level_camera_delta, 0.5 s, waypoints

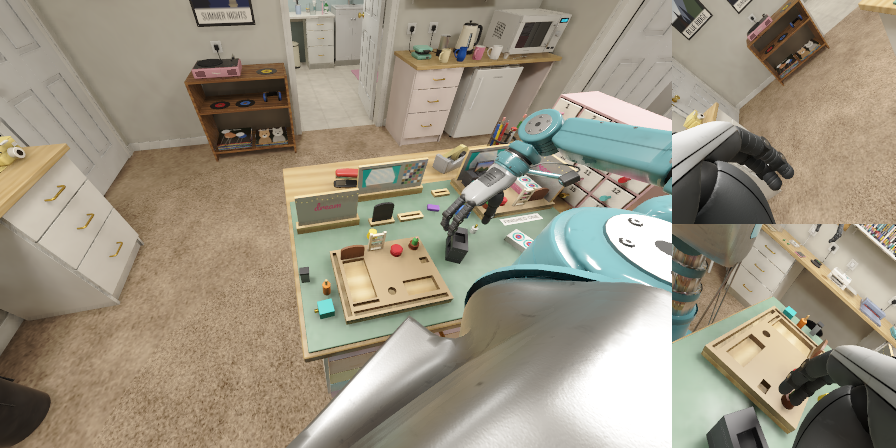R 308 420 390, 2 100 -8, -96 0 -28, 84, tips 15 -3 124, 24 97 125, 7 96 125. L -459 336 -19, 0 100 1, 37 1 -93, 60, tips 15 -9 125, 24 -84 125, 7 -84 125. Base. Head -42 47. Camera 532, 0 73 68, 100 0 0

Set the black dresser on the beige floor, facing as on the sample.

R500505500505431503501t500500500i500500500m500499500 L500500500500500500499t500499500i500501500m500501500 B500500500
